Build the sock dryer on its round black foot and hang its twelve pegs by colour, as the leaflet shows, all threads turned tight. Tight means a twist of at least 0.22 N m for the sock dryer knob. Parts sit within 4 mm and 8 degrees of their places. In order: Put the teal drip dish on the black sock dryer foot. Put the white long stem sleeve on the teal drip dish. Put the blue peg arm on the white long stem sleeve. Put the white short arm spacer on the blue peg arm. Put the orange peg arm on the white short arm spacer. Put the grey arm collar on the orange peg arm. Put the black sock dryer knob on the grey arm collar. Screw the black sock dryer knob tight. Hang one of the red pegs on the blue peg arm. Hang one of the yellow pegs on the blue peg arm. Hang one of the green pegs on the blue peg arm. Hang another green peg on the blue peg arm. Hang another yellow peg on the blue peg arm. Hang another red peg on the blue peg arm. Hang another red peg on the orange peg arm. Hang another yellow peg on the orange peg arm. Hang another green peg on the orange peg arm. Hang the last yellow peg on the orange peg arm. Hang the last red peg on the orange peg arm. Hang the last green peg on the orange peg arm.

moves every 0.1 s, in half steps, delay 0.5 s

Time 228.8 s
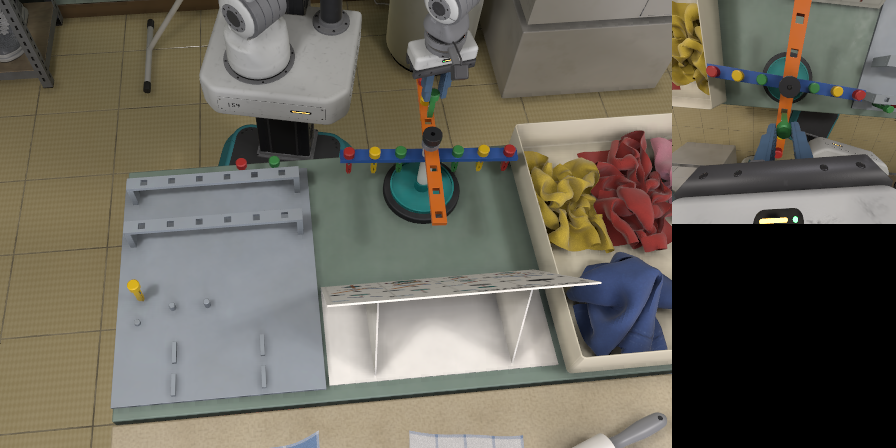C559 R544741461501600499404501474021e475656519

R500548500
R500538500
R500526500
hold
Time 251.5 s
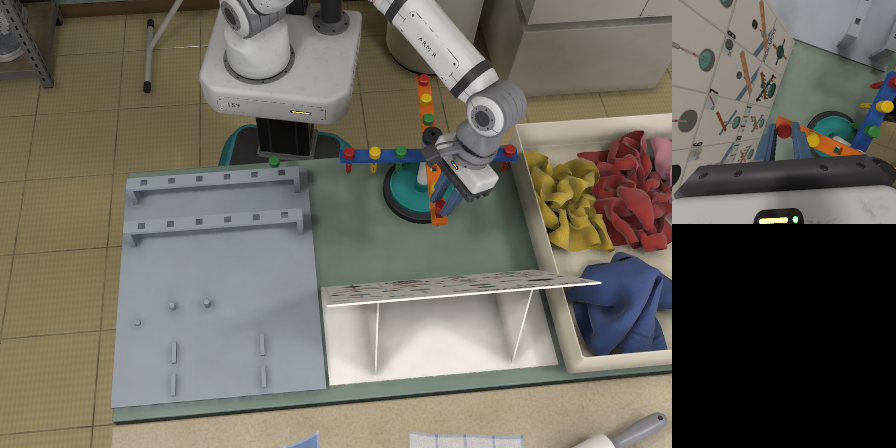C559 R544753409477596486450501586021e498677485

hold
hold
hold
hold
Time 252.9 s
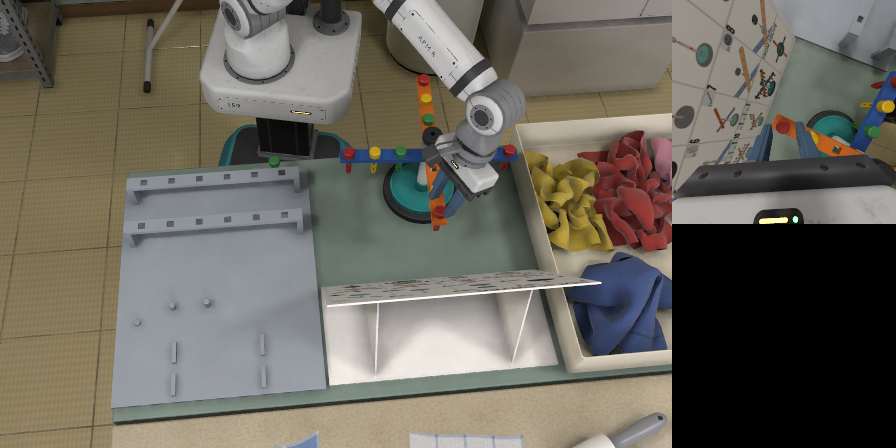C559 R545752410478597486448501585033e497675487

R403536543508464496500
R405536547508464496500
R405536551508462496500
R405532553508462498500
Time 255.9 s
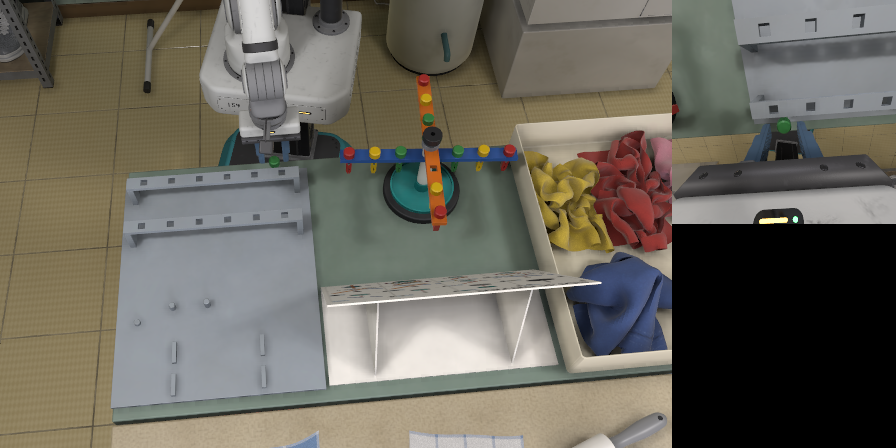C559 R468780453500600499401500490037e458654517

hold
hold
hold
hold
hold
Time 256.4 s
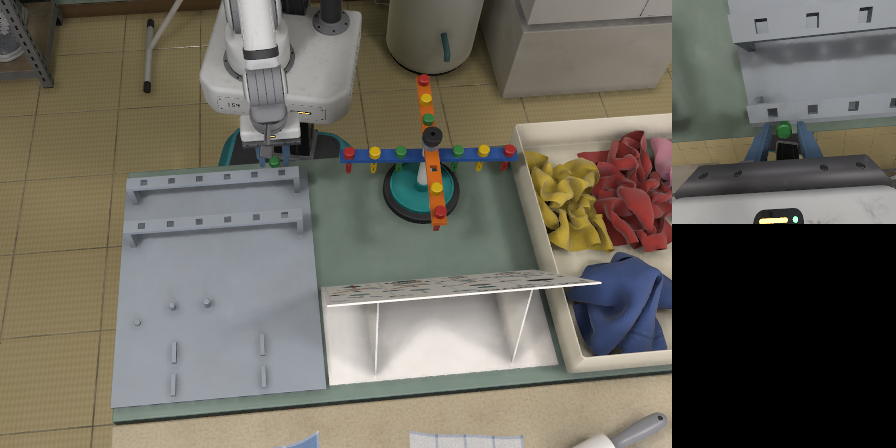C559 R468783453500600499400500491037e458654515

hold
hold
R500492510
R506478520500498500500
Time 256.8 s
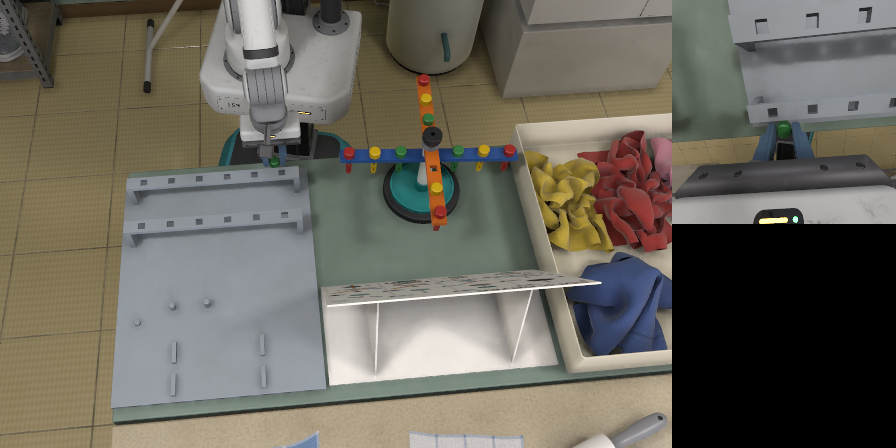C559 R468782453500600499400500491022e458654515

R522452522500488500500
R542430517500476500500
R558416511502468500500
R566410507502464498500
R570410501502462498500
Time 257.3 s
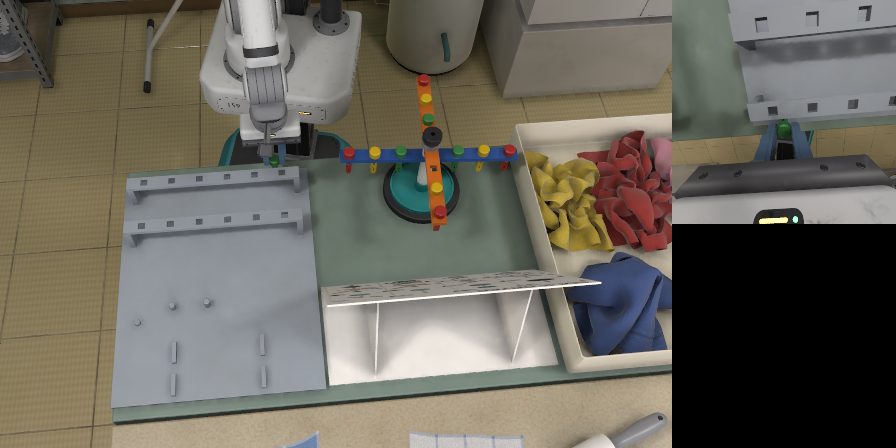C559 R468781454500600500400500491021e458654516

R572414495500460498500
R576420483500460500500
R578426473500460500500
R581438461502460498500
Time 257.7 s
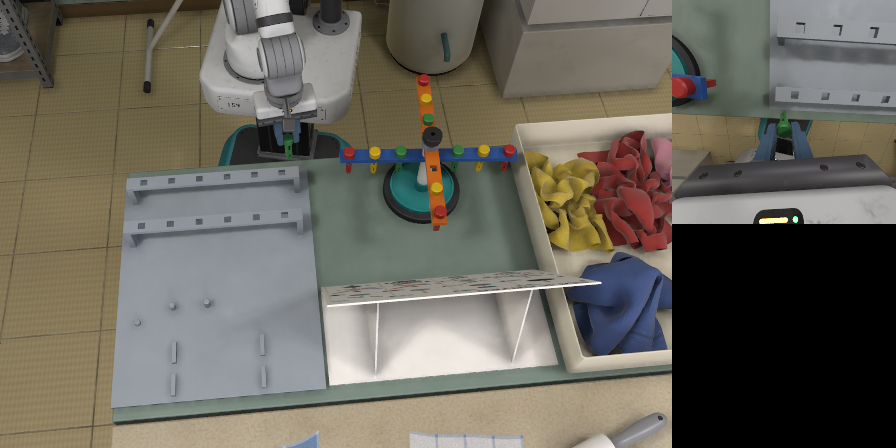C559 R475769458500600499403500477021e457653528

R585452453502460498500
R589468447500462498500
R593480443500462500500
R595490445500460498500
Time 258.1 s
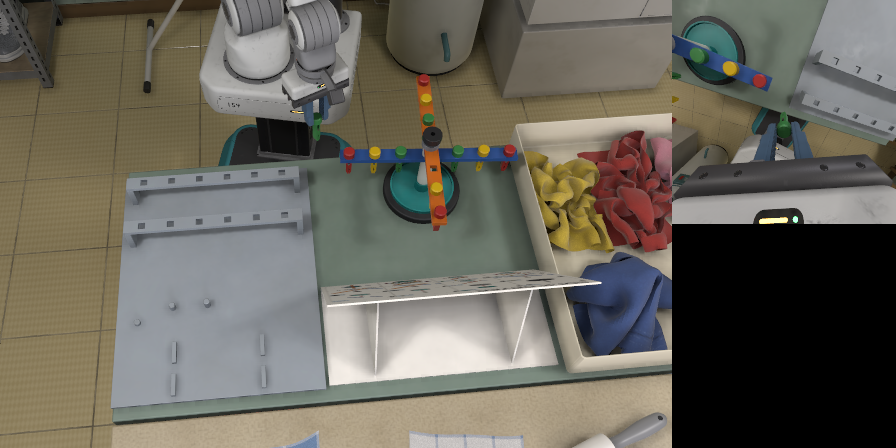C559 R490752457500600499413500451021e456652533

R599496447500460498500
R603496457498462498500
R604492467498462498500
R596488479500466498500
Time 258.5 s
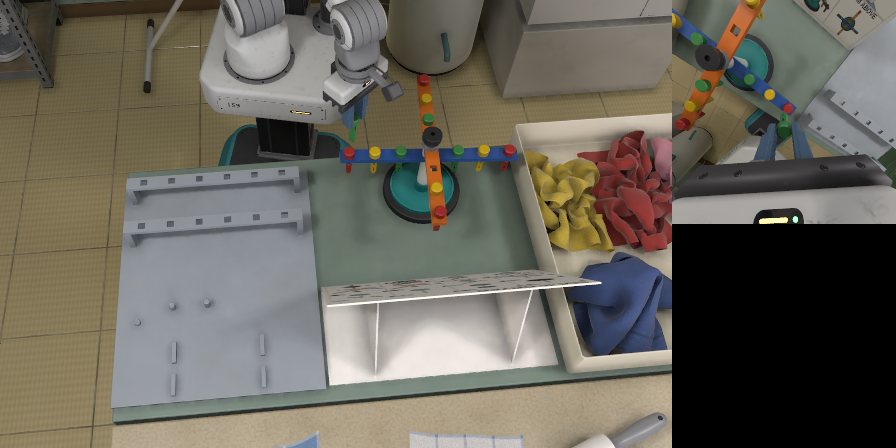C559 R509741446500600500432500427021e462653524

R582490485500470498500
R554502493500480500500
R528512498500490500500
R508510500
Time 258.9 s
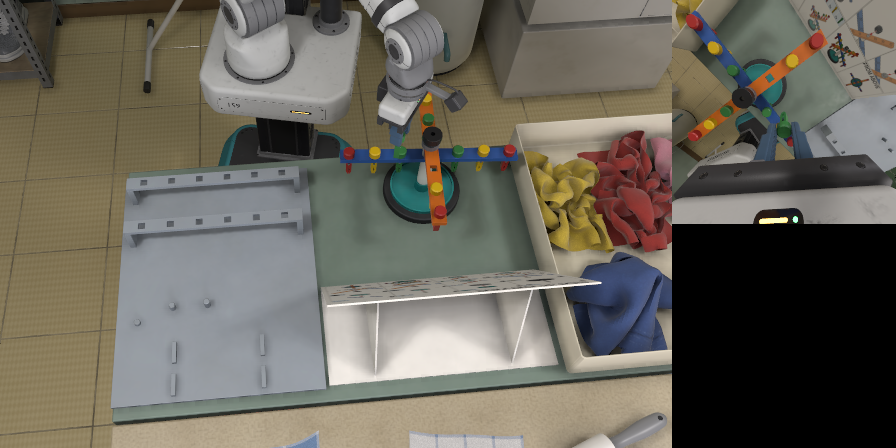C559 R529739437500600500454500411021e474657510

R502504500
hold
hold
hold
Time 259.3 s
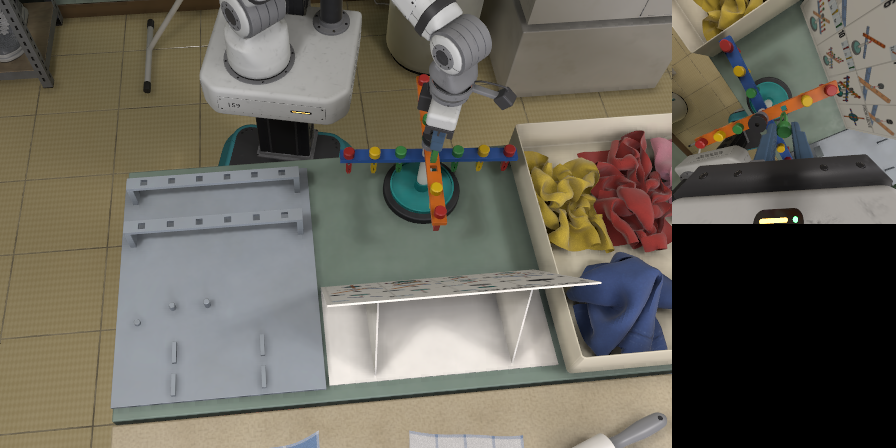C559 R544739434500600500471500404021e483662503

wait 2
R498510500498500500500
R498522500496500500500
R498528500
R500528500
R500534500
R500542500
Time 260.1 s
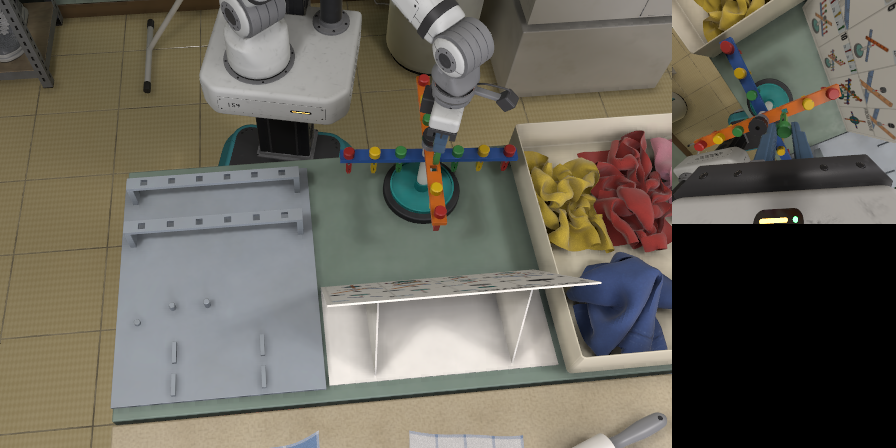C559 R545739434501600500472501404021e484663502

R500550500
R500548500
R500538500
R500524500
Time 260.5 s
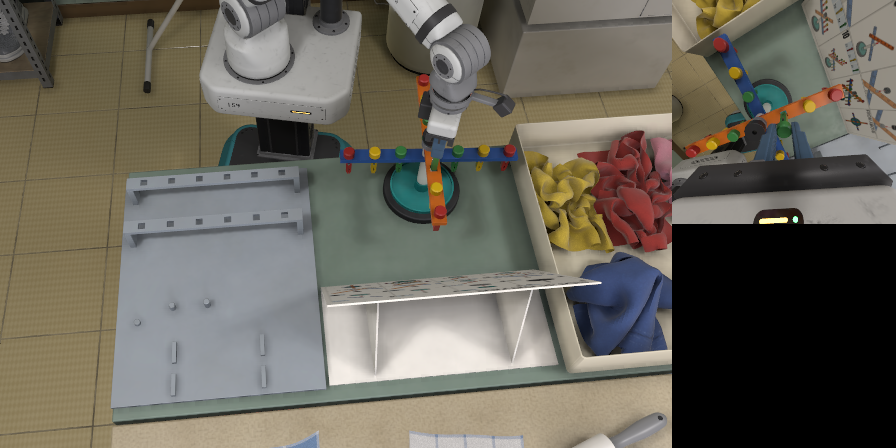C559 R544744434500600499472499404021e485663502

R500512500
hold
hold
R498500500500498500512
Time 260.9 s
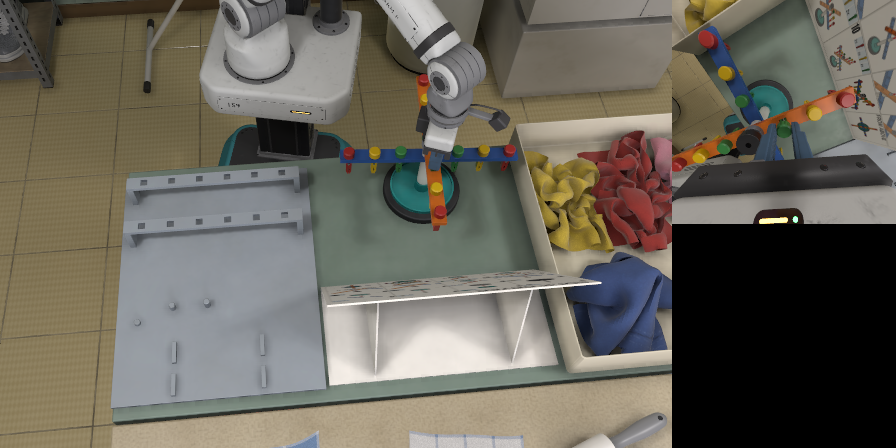C559 R544754434500600499472499404021e486664500

hold
hold
hold
hold
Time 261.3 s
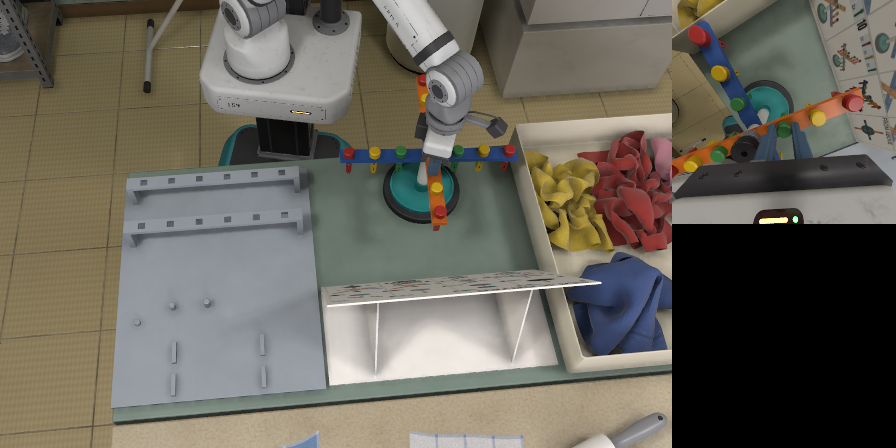C559 R544757434501600499472499404021e487665499

hold
R502486500
R500468500500502500500
R492440500500504500500
R480424500500506500540
R448436497500518498540
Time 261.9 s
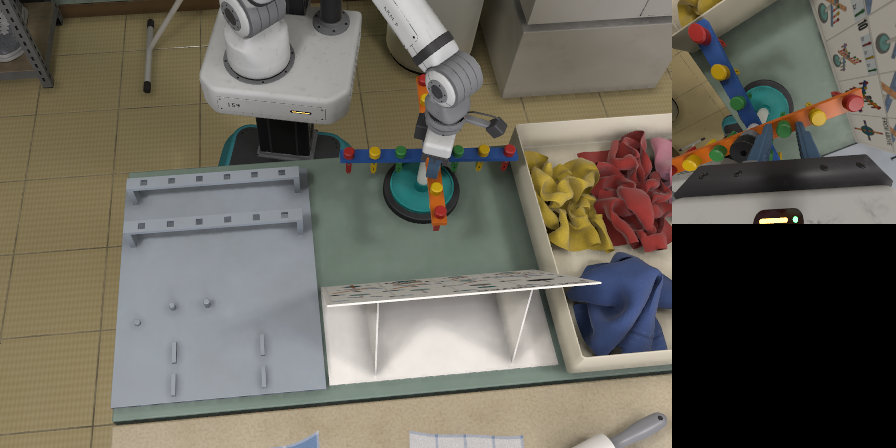C559 R544757434501600499473499404033e487665499

R416464493500528500540
R394484490500536500540
R392488490500536500536
R392488492500536500500
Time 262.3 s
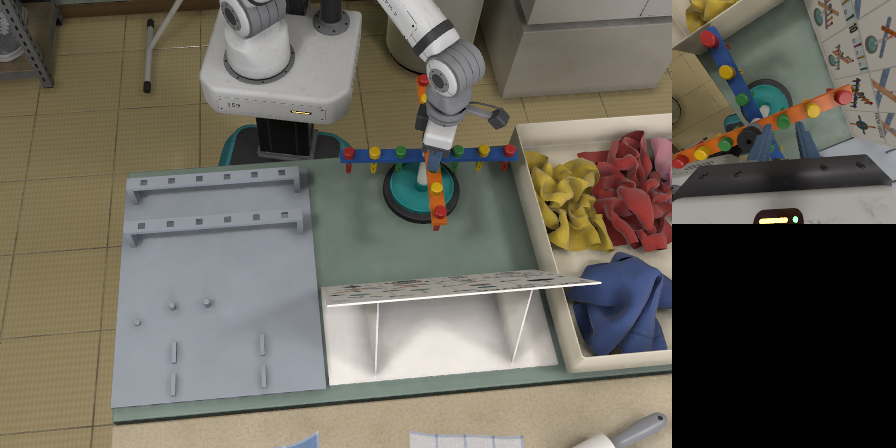C559 R543749434501600499471499404033e485663501

R392488492500536502500
R392490490502536502500
R394490490502536502500
R394490490500538500500
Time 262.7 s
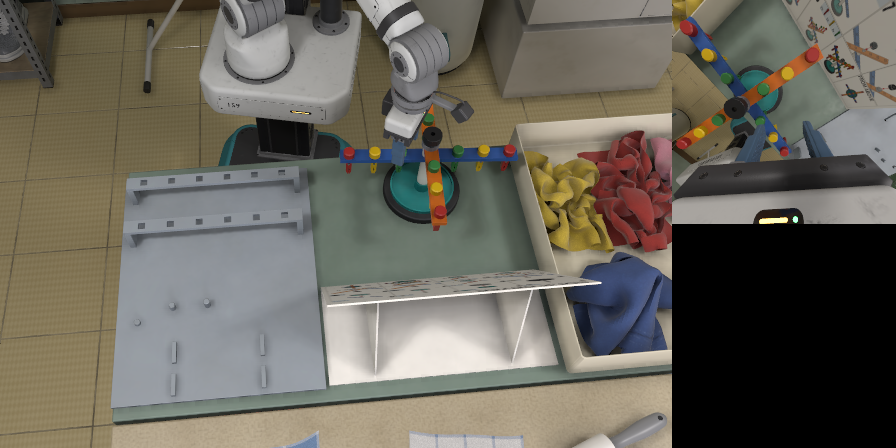C559 R526742432501600498452499412057e476659506

R396490491500536500500
R406490493500532502500
R420492493500526502500
R444494495500520502500
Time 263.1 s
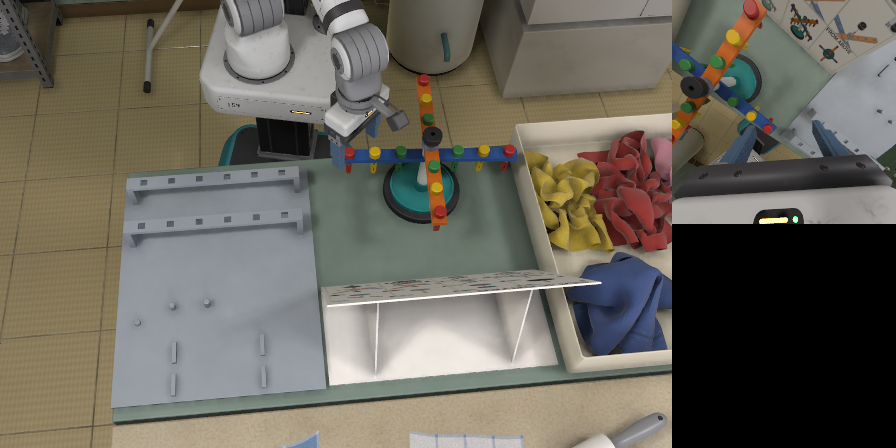C559 R507740431501600499434500425080e467656511

R464496497500512502500
R484498498
hold
R500500500500500500500
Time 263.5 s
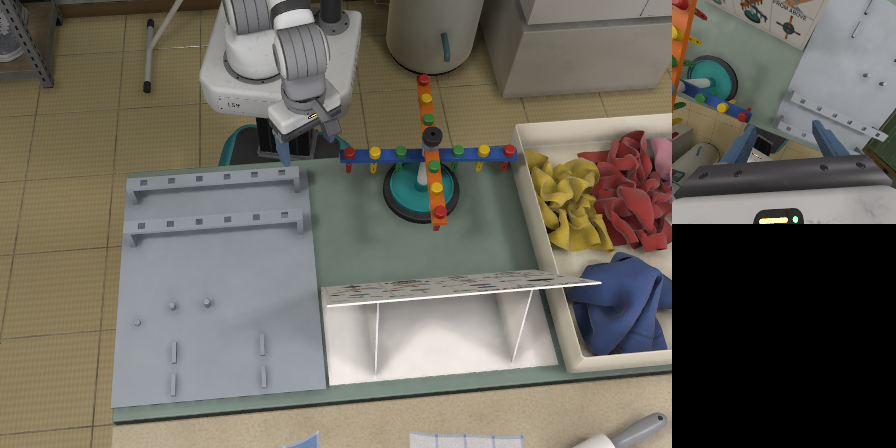C559 R484738429501600499416500445080e461654515

hold
hold
hold
hold
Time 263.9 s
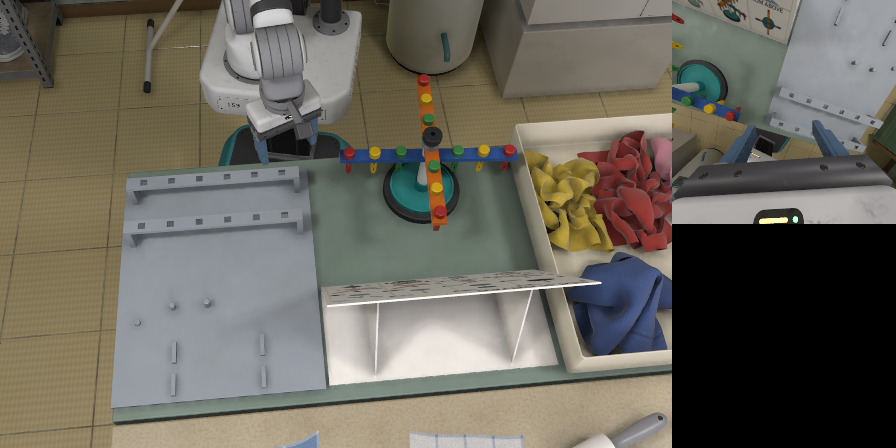C559 R478737428500600499412500452080e459654516

hold
hold
hold
hold
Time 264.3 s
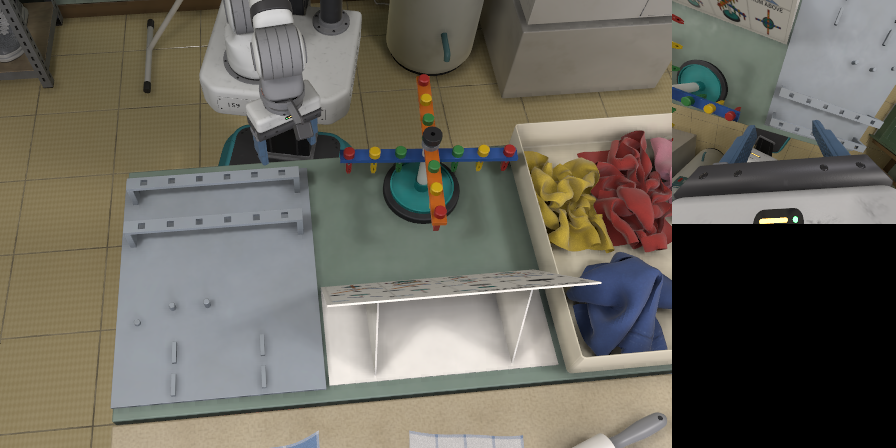C559 R478737428500600499412500452080e459654516

hold
hold
hold
hold
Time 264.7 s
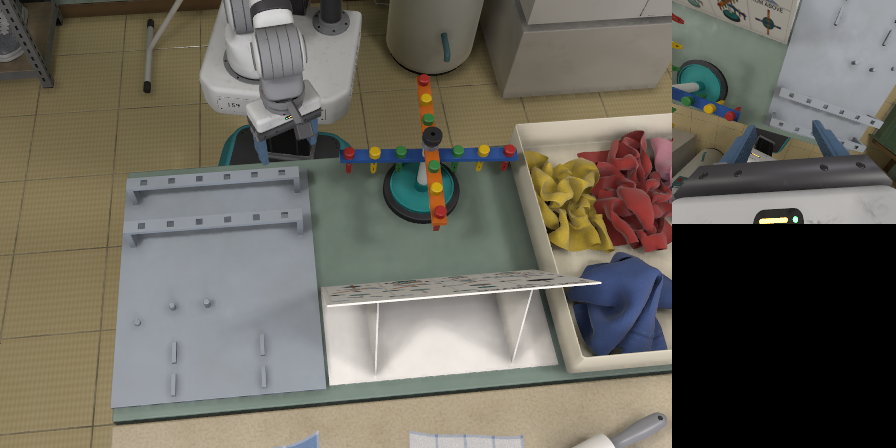C559 R478737428500600499412500452080e459654516

done
